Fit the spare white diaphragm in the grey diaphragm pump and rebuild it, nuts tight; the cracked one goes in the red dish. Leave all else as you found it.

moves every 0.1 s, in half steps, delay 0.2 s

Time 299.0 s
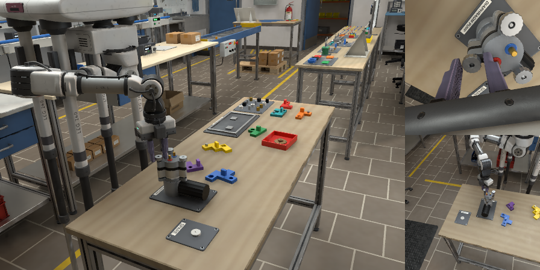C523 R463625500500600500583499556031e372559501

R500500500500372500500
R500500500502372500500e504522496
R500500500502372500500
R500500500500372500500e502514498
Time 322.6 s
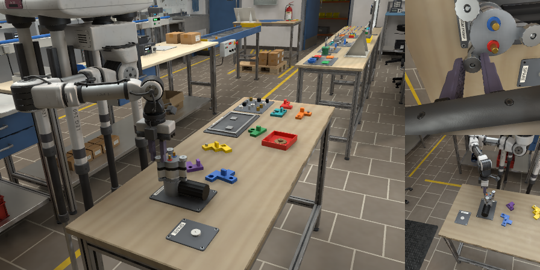C523 R462625500500600500595500468023e372569500

R502496500500518500500
R502496500500530500500
R502496500498542498500
R502496500498540498500
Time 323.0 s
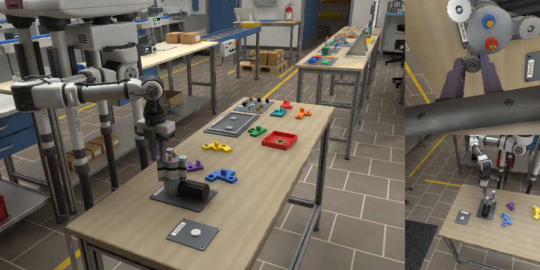C523 R462625500500600500590500456023e372569500

R502496500500528500500
R502496500500522500500
R502496500500520500500
R500500500500498500500
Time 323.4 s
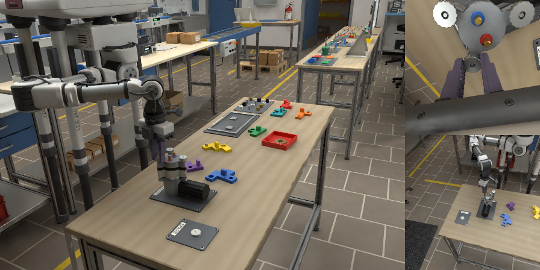C523 R462625500500600500577500437023e372569500

hold
hold
hold
hold
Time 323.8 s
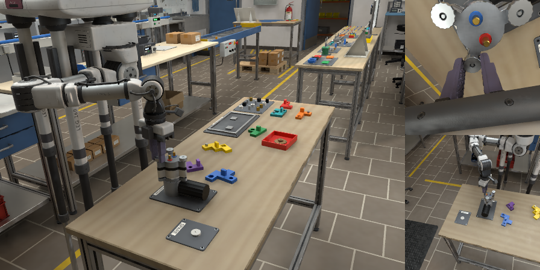C523 R462625500500600500576500435023e372569500

R500498500500518500500
R500498500500536500500
R500498500500550500500
R500498500500550500500
R500498500500534500500
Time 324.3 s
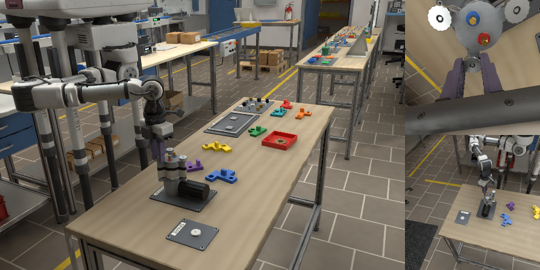C523 R462625500500600500569500428023e372569500

R500498500500516500500
hold
hold
R500498500500504500510
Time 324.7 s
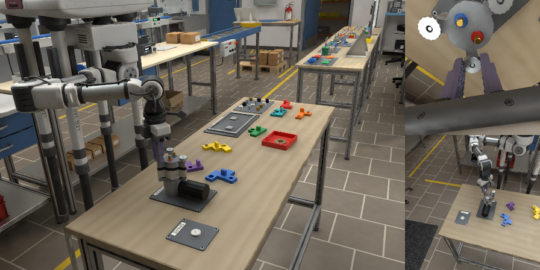C523 R462625500500600500552500415023e372570500

hold
hold
hold
hold
hold
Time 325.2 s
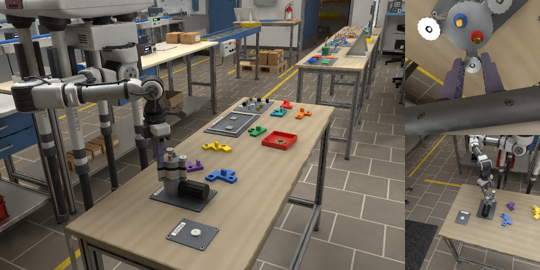C523 R462625500500600500551500414032e372570500

R500490500
R500472500e500476502
R500462500500498500500e500472500
R500464500500492500500
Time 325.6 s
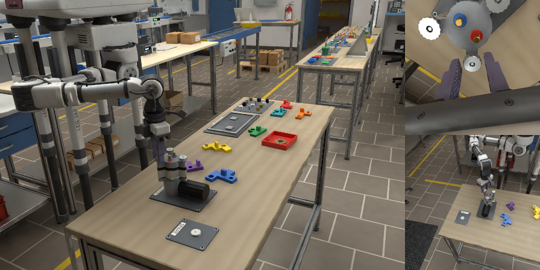C523 R462624500500600500550500414033e372569500

R502472504500476500500
R502478508500456500500
R506478514500436500500
R510480520500420500500
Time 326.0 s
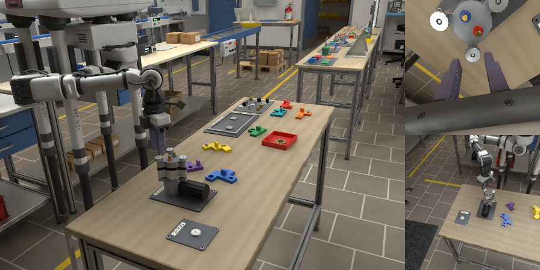C523 R462617501500600500560500420033e372565500

R514486524502408500500
R514490526502404500500e520508488
R512496526500404502500e520508488
R512498526500404500500e522510488
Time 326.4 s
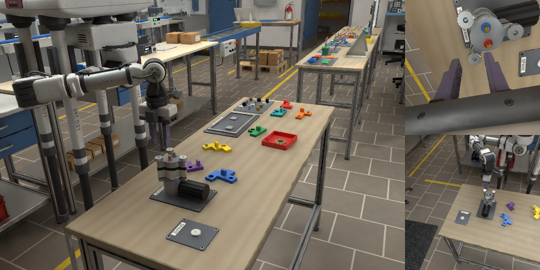C523 R465613505500600500594500465033e374566498

R514502526502404500500e518492492
R514506526502404500500e516478494
R512512526500406500500e518492492
R512516524500410500500e520514490
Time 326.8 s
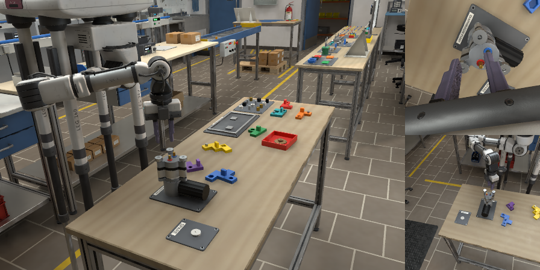C523 R467613510500600500595500532033e378567496

R510520518500422500500
R506522512500438500500
R502524506500458500500
R502530502500478500500
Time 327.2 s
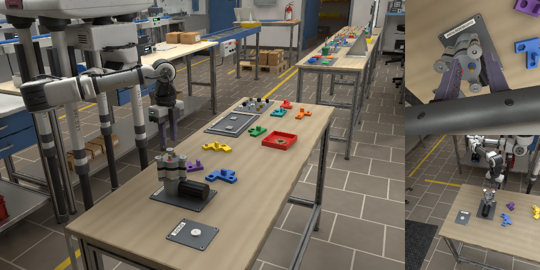C523 R470617514500600500561500579033e382568494

R502532500
R500532500
R500524500500500500467
R500512502
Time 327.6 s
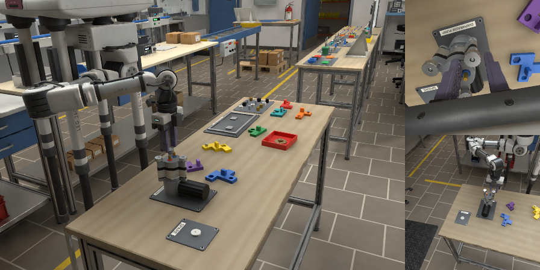C523 R470623515500600500549500587033e382573494

R500504500
hold
hold
hold
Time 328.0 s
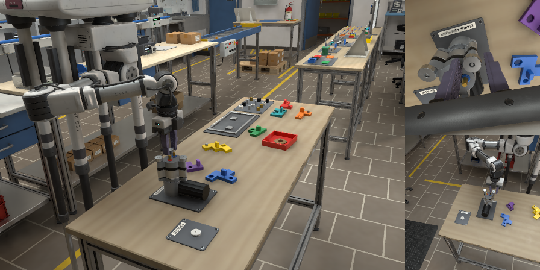C523 R470625515500600500548500587030e382574494

hold
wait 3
R500500500500522500500
R500500500500542500500
R500500500500552500500e500490500
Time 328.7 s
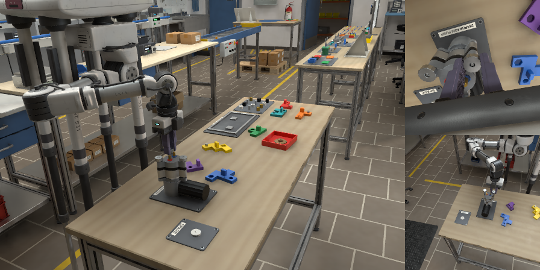C523 R470625515500600500549500587023e382574494

R500500500500550500500
R500500500500540500500
R500500500500528500500
R500500500500522500500
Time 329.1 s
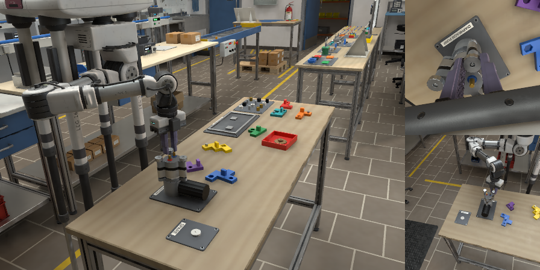C523 R470625515500600500575500566023e382573494

R500500500500520500500
R500500500500520500500
R500500500500520500500
R500500500498520500500
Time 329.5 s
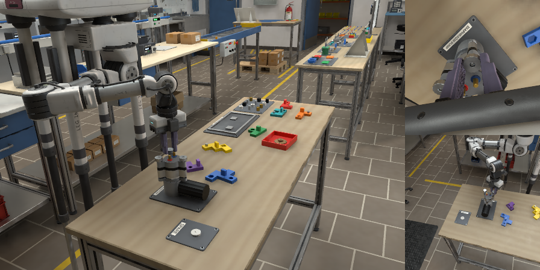C523 R470625515500600500584500555023e382573494

R500500500498518500500
R500500500500518500500
R500500500500520500500
R500500500500520500500
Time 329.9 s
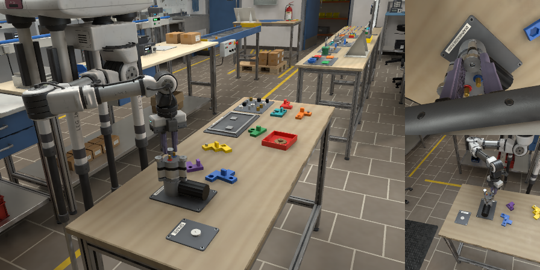C523 R470625515500600500590500543023e382573494

R500500500500494500500
hold
hold
hold
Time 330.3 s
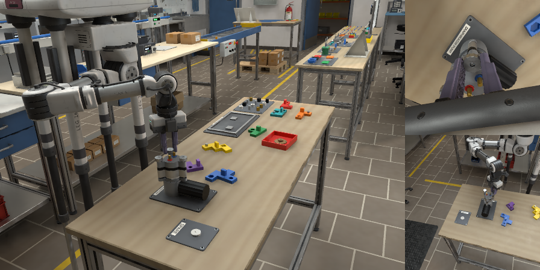C523 R470625515500600500591500541023e382574494

hold
R500498500500516500500
R500498500500536500500
R500498500500550500500
R500498500500550500500e500490500
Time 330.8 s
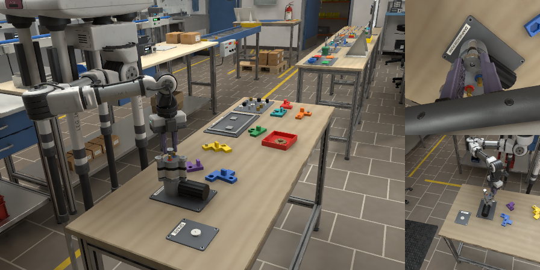C523 R470625515500600500593500536023e382574494

R500498500500534500500
hold
hold
hold
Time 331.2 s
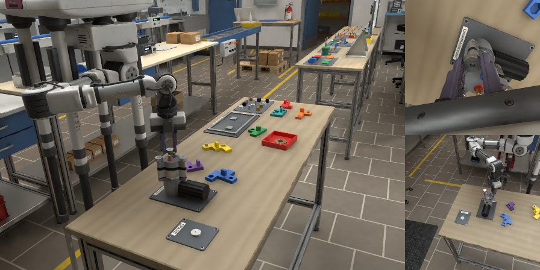C523 R470625515500600500599500512023e382573494

R500498500498504500510
hold
hold
hold
hold
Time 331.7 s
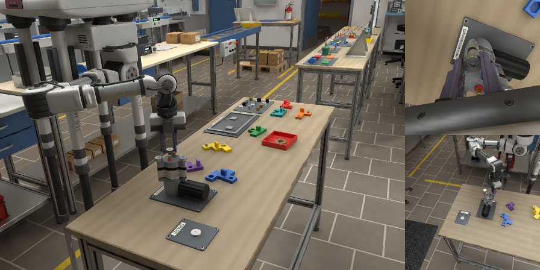C523 R470625515500600500599500511023e382573494

hold
R500490500
R500470500
R502458498500496500500
R502460498502486500500
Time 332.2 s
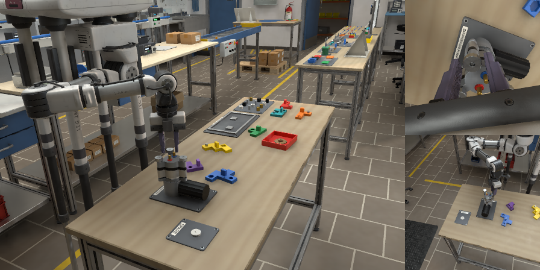C523 R470624515500600500600500510033e382572494

R508466490502468500500
R518470478500448502500
R525476468500428502500
R533486461500412500500e526474490
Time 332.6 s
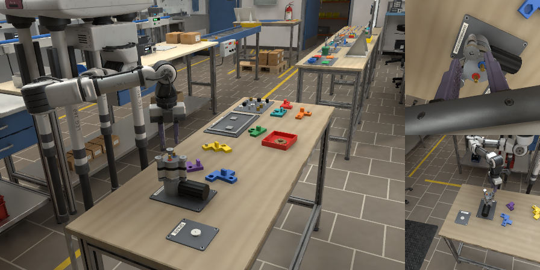C523 R470616514500600500598500520033e383569494

R535498457502406500500e524472492
R533506455500404500500e528490490
R529518462500414500500e526518490
R524526470500428500500e520522492
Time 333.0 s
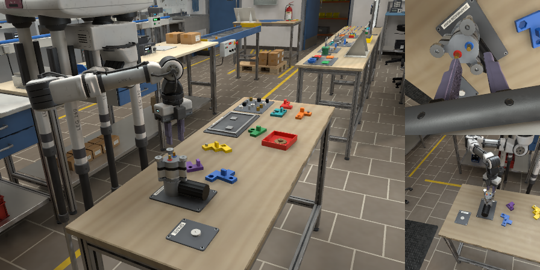C523 R477613506500600500571500570033e388565491

R516534482500450500500
R508538492500472500500
R502538498
R500534500
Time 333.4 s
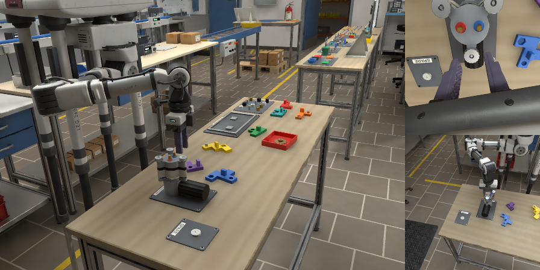C523 R482618500500600500528500596033e392570490

R500524500498500500467
hold
R500504500
hold
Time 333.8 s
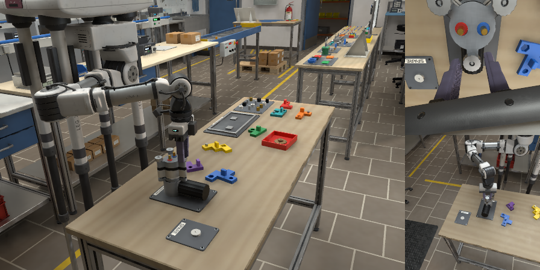C523 R482625500500600500524500597033e392573490

hold
hold
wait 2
R500500502500520500500
R500500502500542500500e498496500
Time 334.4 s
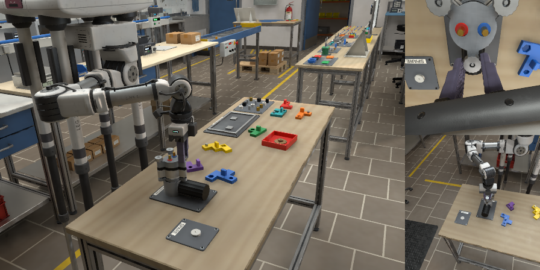C523 R482625500500600499524501597024e392574490

R500500502500552498500
R500500502500554498500
R500500502500554500500
R500500502500554500500e502494500
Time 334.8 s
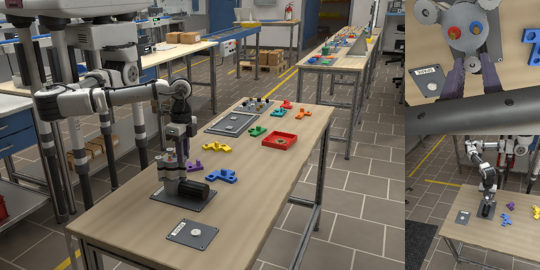C523 R482625500500600500548500588023e392573490

R500500502500554500500
R500500502500554500500
R500500502500542500500
R500500502500528500500
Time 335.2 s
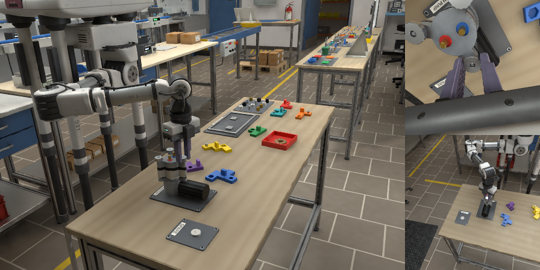C523 R482625500500600500576500564023e392573490

R500500502500522500500
R500500502500520500500
R500500502500520500500
R500500502500520500500
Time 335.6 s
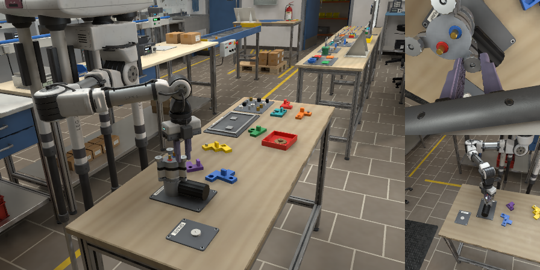C523 R482625500500600500587500549023e392573490

R500500502500520500500e500494500
R500500502500520500500
R500500502500522500500
R500500502500522500500
